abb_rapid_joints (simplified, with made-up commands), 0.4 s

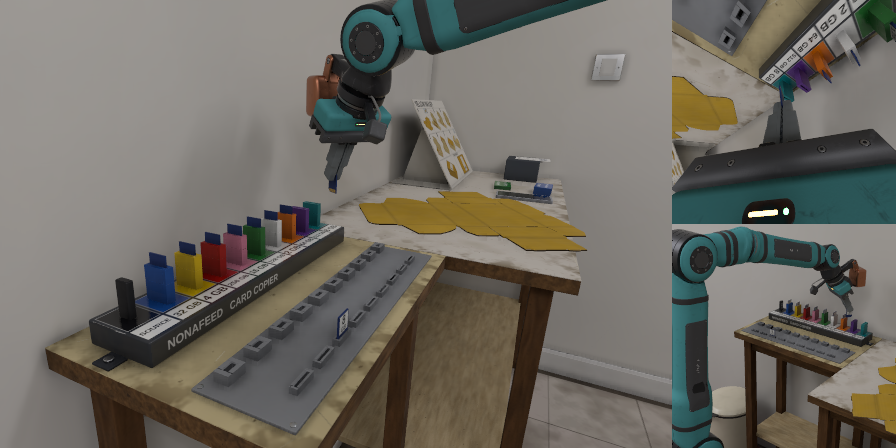R joints 8 -2 107 -16 49 33, 715 -138 142, 41 -27 -87, 55 84 0, 1. Camera 415 482 258, 41 -87 -29, -90 -44 4
MoveAbsJ [7.8,-2.0,106.8,-16.3,49.5,33.2], v10, fine, tool0;
g_MoveTo 0.8;

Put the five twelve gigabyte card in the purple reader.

MoveAbsJ [10.3,1.9,103.5,-1.5,44.9,3.0], v150, fine, tool0;
g_MoveTo 0.0;
